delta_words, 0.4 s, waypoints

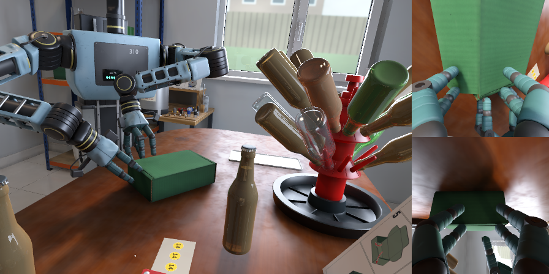R -191 320 700, 55 69 47, -64 -1 76, 46, tips 19 -31 131, 19 31 131, -19 32 131, -19 -31 130. L -173 306 780, 31 87 -37, 56 -48 -67, 66, tips 18 41 131, 19 -41 131, -19 -42 131, -19 42 131. Base. Camera 1136, 2 29 96, 100 -7 0

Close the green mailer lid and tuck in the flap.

R left 1 down 9 away 1 tipleft 2 open 1t500500500i500501500m500498501r500499502 L right 11 down 6 near 14 tipnear 4 tipright 3 open 1i500500500m500500500r500500500
